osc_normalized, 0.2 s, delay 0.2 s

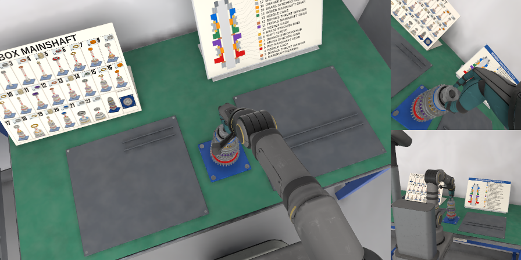R 482 15 202, -2 3 -100, 100 -2 -2, 21, tips 9 15 104, 12 61 105, 5 38 53. Base. Camera 151 165 983, 41 -9 -91, -31 -95 -5

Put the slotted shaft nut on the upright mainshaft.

[0.000, 0.000, 0.000, 0.000, 0.000, 0.000, 0.04, 0.010, -0.066, -0.003, 0.000, 0.057, 0.000, 0.000, -0.003, 0.029, 0.000, 0.000, 0.000]
